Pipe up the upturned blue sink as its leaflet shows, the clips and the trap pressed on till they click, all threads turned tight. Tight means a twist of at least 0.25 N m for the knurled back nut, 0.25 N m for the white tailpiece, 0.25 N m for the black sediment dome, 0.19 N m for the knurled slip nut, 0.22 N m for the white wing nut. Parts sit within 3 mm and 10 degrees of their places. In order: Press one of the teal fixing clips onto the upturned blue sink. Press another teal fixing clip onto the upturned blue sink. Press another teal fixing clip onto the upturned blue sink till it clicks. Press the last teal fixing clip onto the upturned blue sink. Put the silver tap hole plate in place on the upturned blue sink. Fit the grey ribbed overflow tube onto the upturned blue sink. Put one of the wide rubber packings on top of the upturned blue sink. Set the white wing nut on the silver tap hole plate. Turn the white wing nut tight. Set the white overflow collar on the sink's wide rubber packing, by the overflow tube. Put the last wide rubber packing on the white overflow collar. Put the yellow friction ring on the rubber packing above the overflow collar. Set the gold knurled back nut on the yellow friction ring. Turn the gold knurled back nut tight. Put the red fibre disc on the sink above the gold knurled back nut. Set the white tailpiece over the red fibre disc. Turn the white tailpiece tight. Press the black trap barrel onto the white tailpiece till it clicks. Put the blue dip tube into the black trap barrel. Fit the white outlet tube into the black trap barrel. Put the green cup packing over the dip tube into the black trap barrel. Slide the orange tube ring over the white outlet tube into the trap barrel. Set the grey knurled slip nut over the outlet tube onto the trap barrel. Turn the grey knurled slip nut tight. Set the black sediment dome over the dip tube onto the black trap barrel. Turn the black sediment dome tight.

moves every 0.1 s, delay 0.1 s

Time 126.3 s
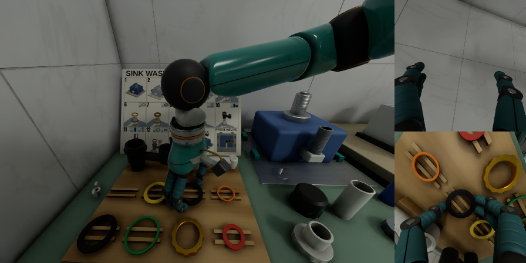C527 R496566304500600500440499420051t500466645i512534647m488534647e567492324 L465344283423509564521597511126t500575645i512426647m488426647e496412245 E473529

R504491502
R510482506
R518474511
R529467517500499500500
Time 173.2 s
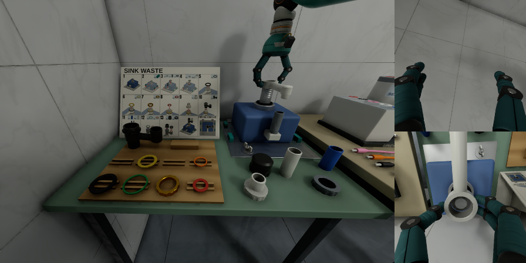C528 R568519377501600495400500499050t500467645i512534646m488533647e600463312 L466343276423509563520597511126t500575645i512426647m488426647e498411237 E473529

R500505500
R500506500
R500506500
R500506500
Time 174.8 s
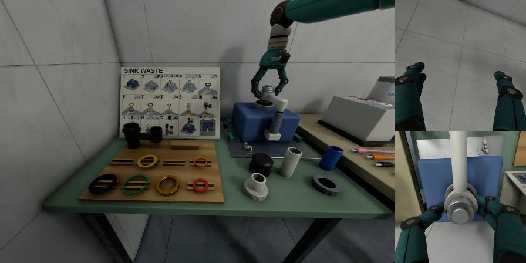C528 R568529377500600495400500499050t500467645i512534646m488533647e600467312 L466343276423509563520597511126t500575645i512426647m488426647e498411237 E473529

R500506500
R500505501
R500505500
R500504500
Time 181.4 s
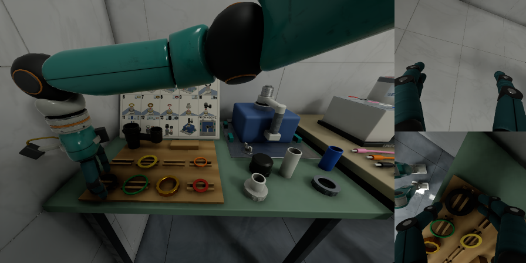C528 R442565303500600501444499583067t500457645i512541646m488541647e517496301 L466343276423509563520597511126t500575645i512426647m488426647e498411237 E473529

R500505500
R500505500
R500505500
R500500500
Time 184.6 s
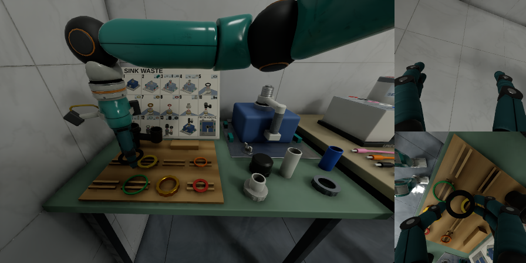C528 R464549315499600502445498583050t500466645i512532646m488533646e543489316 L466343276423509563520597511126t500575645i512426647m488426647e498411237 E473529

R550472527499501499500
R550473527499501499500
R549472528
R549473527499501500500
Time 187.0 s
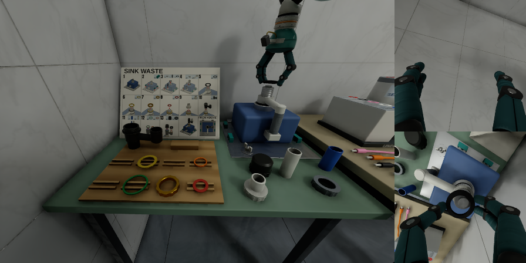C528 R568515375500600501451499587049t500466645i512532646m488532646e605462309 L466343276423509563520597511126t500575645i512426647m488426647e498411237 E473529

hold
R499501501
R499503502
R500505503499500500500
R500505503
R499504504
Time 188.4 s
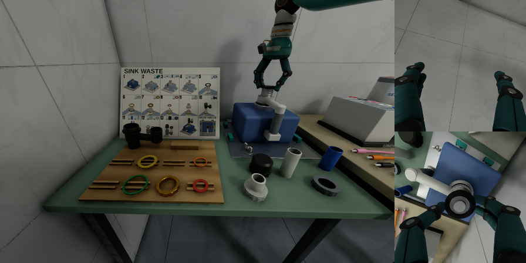C528 R568521377500600500451500587052t500464645i512533646m488533646e603465310 L466343276423509563520597511126t500575645i512426647m488426647e498411237 E473529

hold
hold
hold
hold
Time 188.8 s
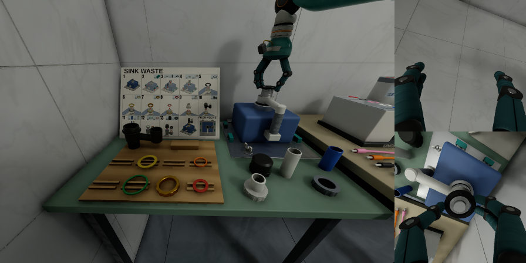C528 R568520377500600501451500587053t500464645i512534646m488534646e603465310 L466343276423509563520597511126t500575645i512426647m488426647e498411237 E473529

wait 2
R500502500
R500504500
R500506500
R500506500
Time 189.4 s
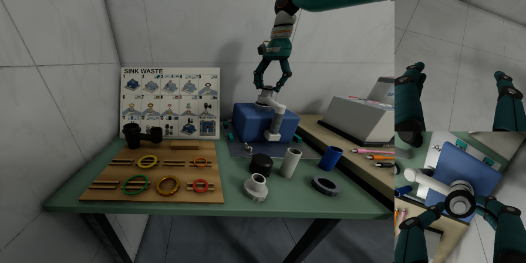C528 R568522377500600500451500587053t500464645i512534646m488534646e603465310 L466343276423509563520597511126t500575645i512426647m488426647e498411237 E473529

R500505500
R500505500
R500506500
R500506500
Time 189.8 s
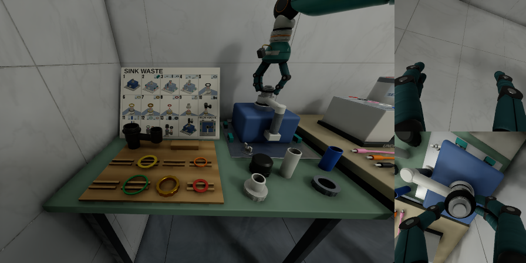C528 R567524377500600501451500587053t500464645i512534646m488534646e603466310 L466343276423509563520597511126t500575645i512426647m488426647e498411237 E473529

R500506500
R500506500
R500506500
R500505500
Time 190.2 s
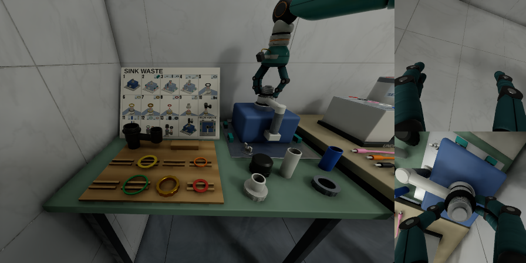C528 R567527377500600500451500587053t500464645i512534646m488534646e603467310 L466343276423509563520597511126t500575645i512426647m488426647e498411237 E473529

R500505500
R500505500
hold
R500500500
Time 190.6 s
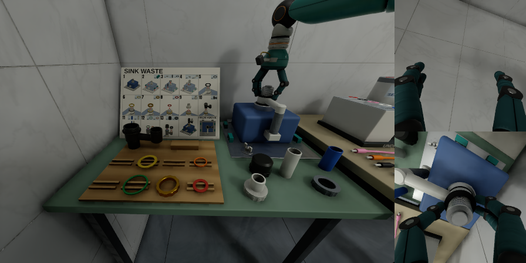C528 R567528377500600501451499587053t500464645i512534646m488534646e603468310 L466343276423509563520597511126t500575645i512426647m488426647e498411237 E473529

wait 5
Ri500497500m500497500
Rt500502500i500499500m500499500
Rt500499500i500501500m500501500
Rt500498500i500502500m500502500
Rt500497500i500503500m500503500
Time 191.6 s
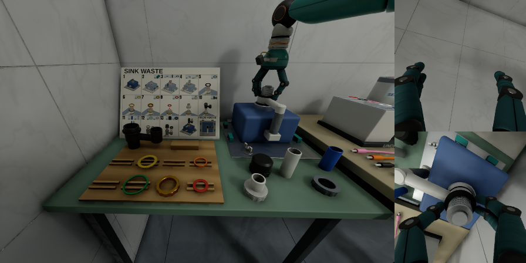C528 R567528377500600501451499587056t500462645i512535646m488535646e603468310 L466343276423509563520597511126t500575645i512426647m488426647e498411237 E473529

Rt500496500i500504500m500504500
Rt500495500i500506500m500506500
Rt500497500
hold
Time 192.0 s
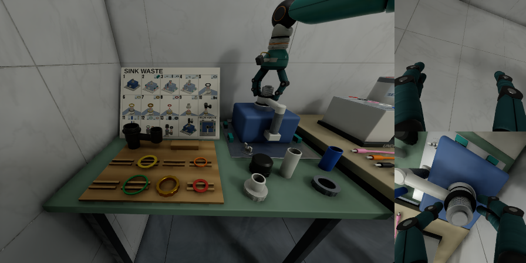C528 R567528377500600500451500587066t500457645i512541646m488541646e603468310 L466343276423509563520597511126t500575645i512426647m488426647e498411237 E473529

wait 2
R498497499
R495492498t500501500i500500501m500499500
R485490493i500499500
R473490487i500499500
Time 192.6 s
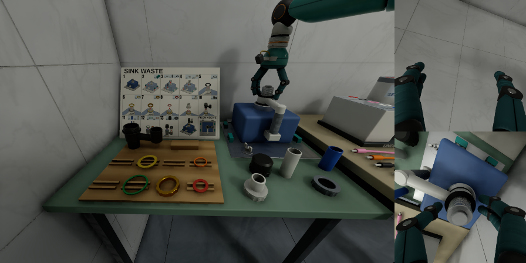C528 R566526376500600500451500587067t500458645i512542646m488541646e603467310 L466343276423509563520597511126t500575645i512426647m488426647e498411237 E473529

R460493481i500499500
R450498476
R444502474
R444502474
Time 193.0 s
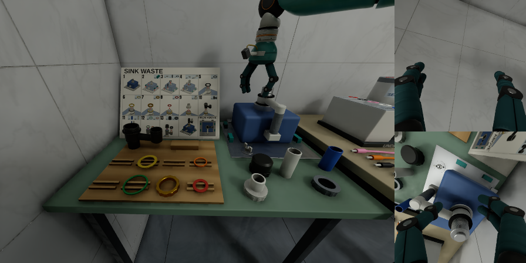C528 R547524367500600501451499587066t500458645i512541646m488541646e598469313 L466343276423509563520597511126t500575645i512426647m488426647e498411237 E473529

R444502473e476506511
R443503473
R444506474
R445510474
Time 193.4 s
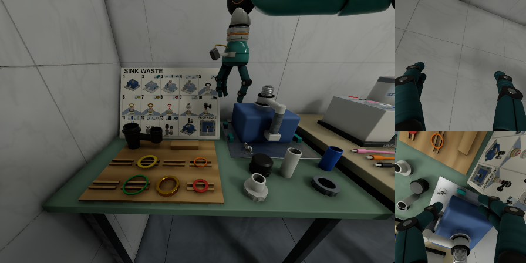C528 R522525354500600501451500587066t500458646i512541646m488541646e586473318 L466343276423509563520597511126t500575645i512426647m488426647e498411237 E473529

R446514474
R446519474
R447521475
R447522475e456513501
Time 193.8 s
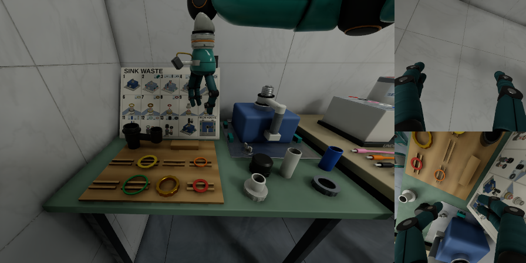C528 R499532343500600500451500587066t500458645i512541646m488541646e568480320 L466343276423509563520597511126t500575645i512426647m488426647e498411237 E473529

R447522475
R447522476501500501500
R451525477
R456526479
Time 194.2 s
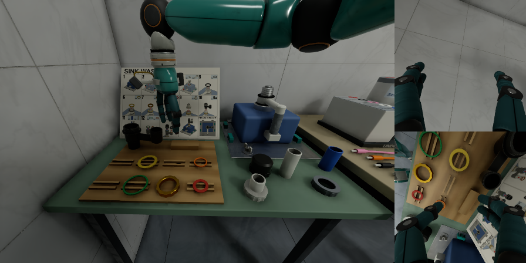C528 R476542331500600500451500587066t500458646i512541646m488541646e548486318 L466343276423509563520597511126t500575645i512426647m488426647e498411237 E473529

R468529484
R479531490
R490526496
R497518499
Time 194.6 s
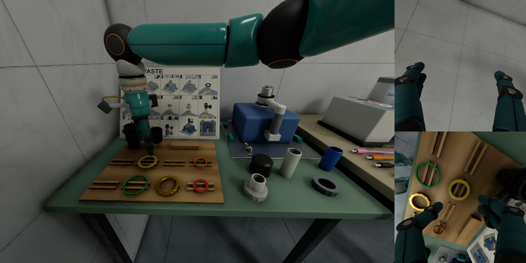C528 R464555325500600500451500587066t500458646i512541646m488541646e538493313 L466343276423509563520597511126t500575645i512426647m488426647e498411237 E473529

R500510500
hold
hold
hold
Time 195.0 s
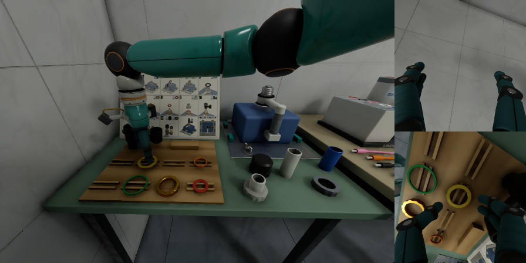C528 R463558325499600501451499587066t500458646i512541646m488541646e537494313 L466343276423509563520597511126t500575645i512426647m488426647e498411237 E473529

hold
R501501500
R500503499
R500504499
R499505498
R499506498
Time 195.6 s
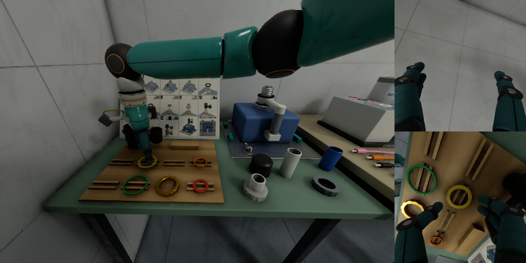C528 R463560325499600501451499587066t500458646i512541646m488541646e537495313 L466343276423509563520597511126t500575645i512426647m488426647e498411237 E473529

R500506498500499499500
R500505499
R499505499
R500505499
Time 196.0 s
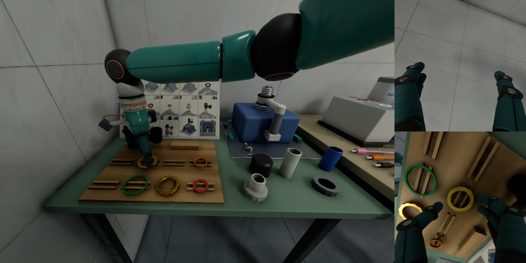C528 R463562324500600501451500587066t500458646i512541646m488541646e537496312 L466343276423509563520597511126t500575645i512426647m488426647e498411237 E473529

R500506499
R500506500
R500506500
R500505500e500499501
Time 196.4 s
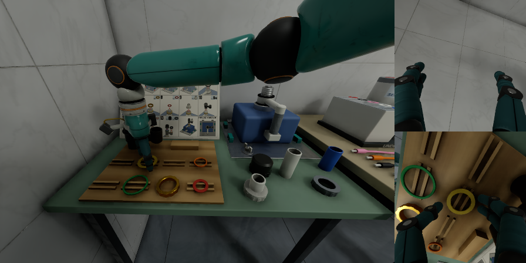C528 R463564324500600501451500587066t500458646i512541646m488541646e536497311 L466343276423509563520597511126t500575645i512426647m488426647e498411237 E473529

R500505500
R500505500
R500505500
R500500500
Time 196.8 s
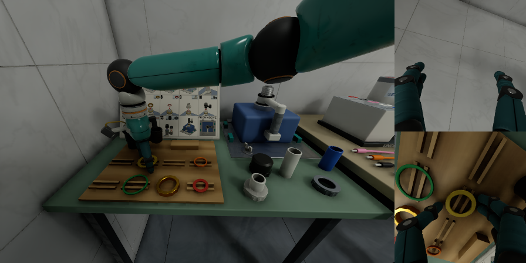C528 R463566324500600501451499587065t500458645i512540646m488541646e536497311 L467343276423509563520597511126t500575645i512426647m488426647e498411237 E473529

hold
hold
hold
hold
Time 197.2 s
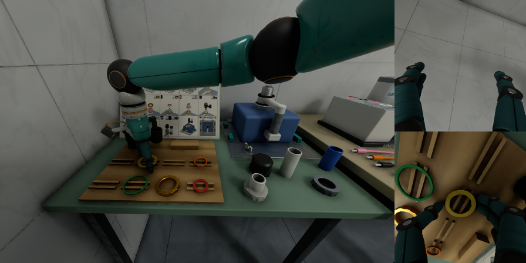C528 R463566324500600501451499587065t500458645i512540646m488541646e536497311 L466343276423509563520597511126t500575645i512426647m488426647e498411237 E473529

hold
R500500499
R500501499t500504500i500496500m500496500
Rt500505500i500495500m500495500
Rt500505500m500495500
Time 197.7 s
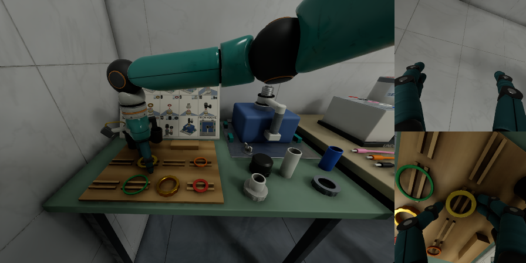C528 R463566324500600501451499587060t500461645i512539646m488538646e536497311 L466343276423509563520597511126t500575645i512426647m488426647e498411237 E473529

Rt500505500i500495500m500495500
Rt500505500i500495500m500495500
Rt500505500i500495500m500495500
Rt500500499i500495500m500501500
Rt500501500i500499500m500499500
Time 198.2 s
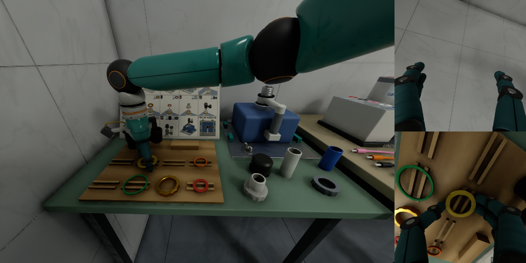C528 R463566324500600501451500587053t500465646i512535646m488534647e536497311 L466343276423509563520597511126t500575645i512426647m488426647e498411237 E473529

Rt500505500i500498500m500497500
Rt500506500
Rt500505499
Ri500497500
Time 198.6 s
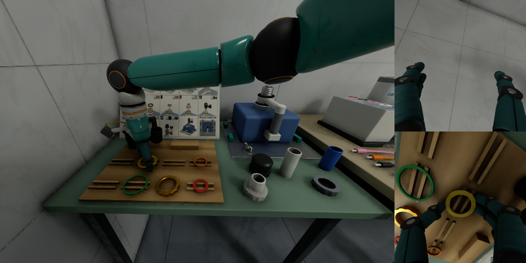C528 R463566323500600501451500587052t500465646i512535647m488534647e536497311 L466343276423509563520597511126t500575645i512426647m488426647e498411237 E473529

Rm500496499
hold
hold
R500497500
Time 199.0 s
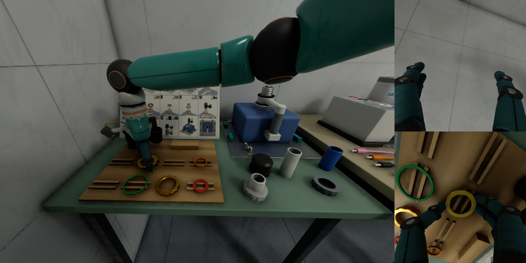C528 R463566324500600501451499587052t500465645i512535647m488534646e536497311 L466343276423509563520597511126t500575645i512426647m488426647e498411237 E473529

R500490500
R500478501
R503469502
R511464505
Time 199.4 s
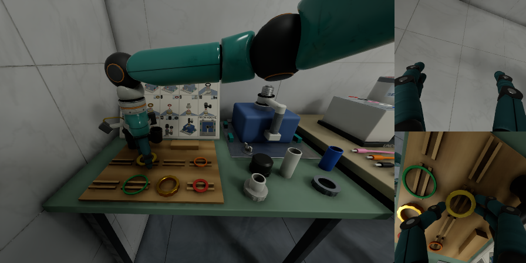C528 R463559324500600501450499587052t500465645i512535647m488534646e538493313 L466343276423509563520597511126t500575645i512426647m488426647e498411237 E473529

R521464509
R533468516
R544474521
R551478524e547484510
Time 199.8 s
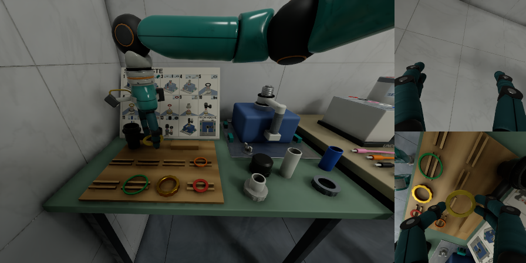C528 R474545329500600501451499587052t500465645i512535647m488534646e551487319 L466343276423509563520597511126t500575645i512426647m488426647e498411237 E473529

R553480525e549483506
R553481525e547484502
R554481525
R554481525
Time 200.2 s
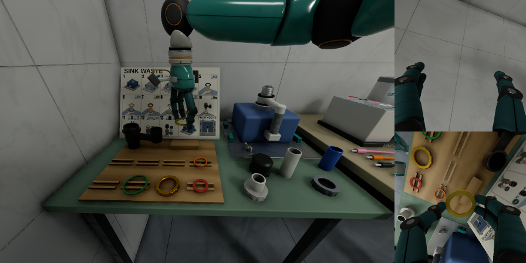C528 R497536340500600501451499587052t500465645i512535647m488534646e572480320 L466343276423509563520597511126t500575645i512426647m488426647e498411237 E473529

R554480525
R554480525
R554481525499501500500
R554481525
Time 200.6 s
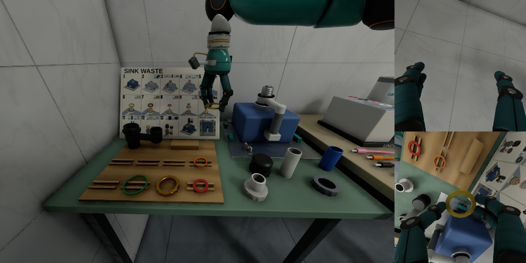C528 R521527352500600501451499587052t500465645i512535647m488534646e590473317 L466343276423509563520597511126t500575645i512426647m488426647e498411237 E473529

R553480525
R553480525
R553481525e521482489
R553482525
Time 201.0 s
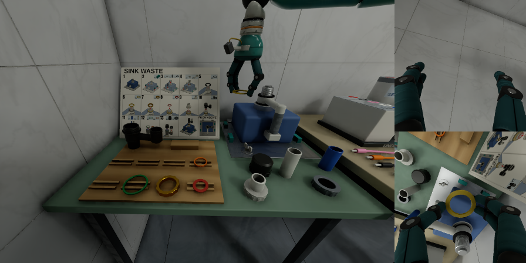C528 R544519363500600500451500587052t500465645i512535647m488534646e601466312 L466343276423509563520597511126t500575645i512426647m488426647e498411237 E473529

R550483524
R543491520
R532498515
R519503509
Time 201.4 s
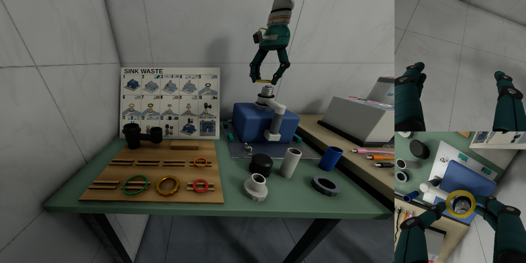C528 R564514373500600500451500587052t500465645i512535647m488534646e604462310 L466343276423509563520597511126t500575645i512426647m488426647e498411237 E473529

R509505505
R503505502
hold
hold
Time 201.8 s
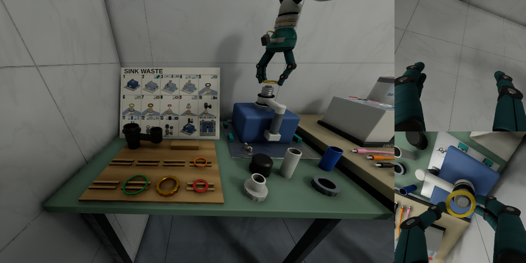C528 R568515375500600500451500587052t500465645i512535647m488534646e605463309 L466343276423509563520597511126t500575645i512426647m488426647e498411237 E473529

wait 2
R500501500
R500503501
R499505503
R499505503
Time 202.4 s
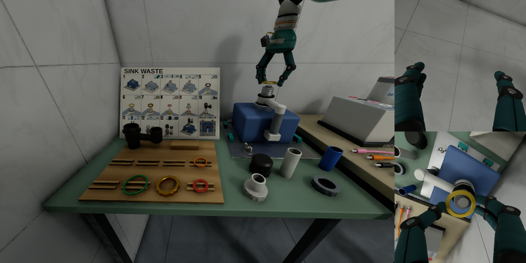C528 R568516375500600500451500587052t500465645i512535647m488534646e604464310 L466343276423509563520597511126t500575645i512426647m488426647e498411237 E473529

R499504503
R500505502
R500506501
R500505500
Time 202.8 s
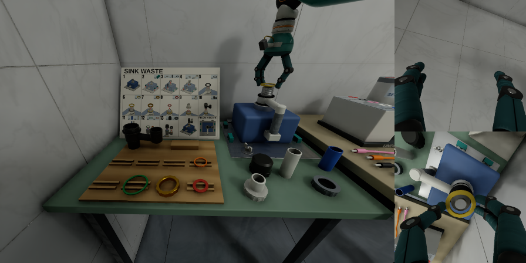C528 R568519376500600500451500587052t500465645i512535647m488534646e604465310 L466343276423509563520597511126t500575645i512426647m488426647e498411237 E473529

R500504500
R500504500
R500505500
R500506500
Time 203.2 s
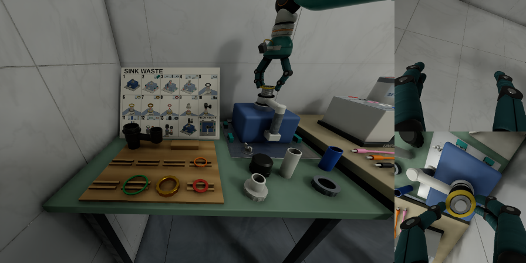C528 R568520376500600501451500587052t500465645i512535647m488534646e604465310 L466343276423509563520597511126t500575645i512426647m488426647e498411237 E473529

R500506500
R500506500
R500506500
R500506500
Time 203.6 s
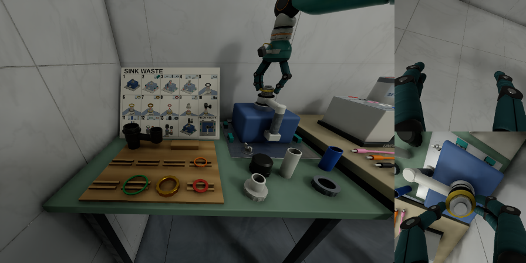C528 R568523376500600500451500587052t500465645i512535647m488534646e604467310 L466343276423509563520597511126t500575645i512426647m488426647e498411237 E473529

R500505500
R500505500
R500506500
R500506500
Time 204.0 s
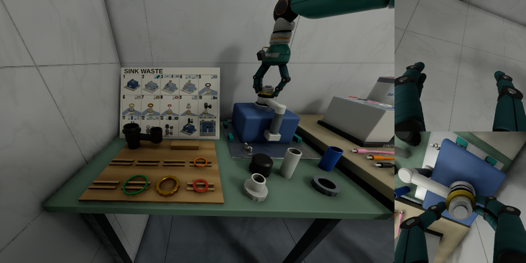C528 R568526376500600500451500587052t500465645i512535647m488534646e604468310 L466343276423509563520597511126t500575645i512426647m488426647e498411237 E473529

R500506500
hold
R500500500
hold
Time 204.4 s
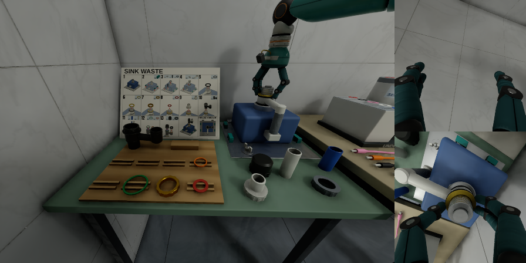C528 R568527376500600501451499587052t500465645i512535647m488534646e604468310 L466343276423509563520597511126t500575645i512426647m488426647e498411237 E473529

hold
hold
hold
hold
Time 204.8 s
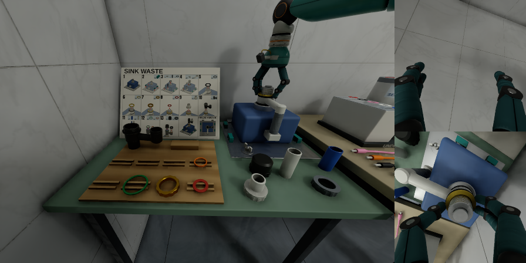C528 R568527376500600501451500587052t500465645i512535647m488534646e604468310 L466343276423509563520597511126t500575645i512426647m488426647e498411237 E473529

Rt500503500m500498500
Rt500501500i500499500m500499500
Rt500499500i500501500m500501500
Rt500498500i500502500m500502500
Rt500497500i500504500m500503500
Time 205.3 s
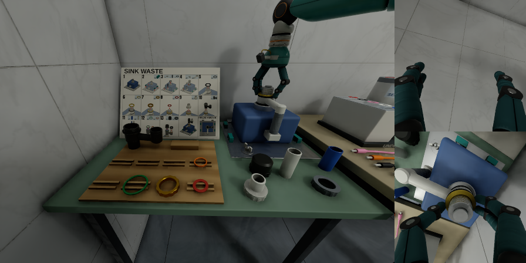C528 R568527376500600500451500587054t500464645i512535647m488535646e604468310 L466343276423509563520597511126t500575645i512426647m488426647e498411237 E473529

Rt500496500i500505500m500505500
Rt500495500m500505500
Ri500503500
hold
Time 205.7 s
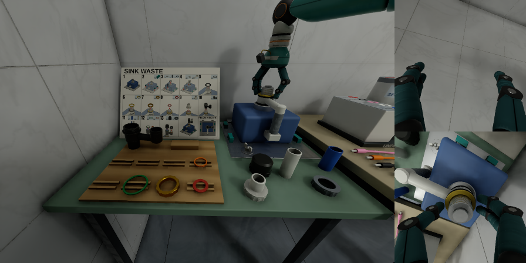C528 R568527376500600500451500587064t500459645i512540647m488540646e604468310 L466343276423509563520597511126t500575645i512426647m488426647e498411237 E473529

hold
R500499500
R498496498
R495492495t500498500i500502500m500502500
R486491488500499500500
